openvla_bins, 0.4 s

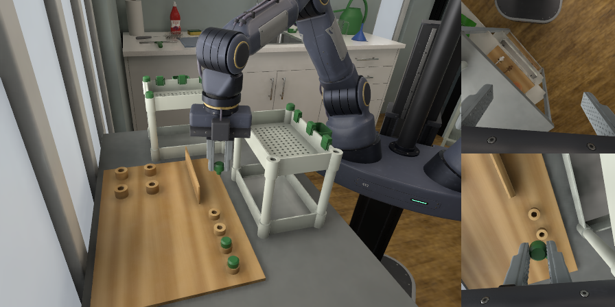R -23 21 621, -5 86 52, 100 3 5, 20. L 457 -39 511, -4 85 52, 88 28 -39, 110. Base. Camera 506, 4 -85 -52

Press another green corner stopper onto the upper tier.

133 64 165 127 144 138 1 128 128 128 128 128 128 255 128 128 128
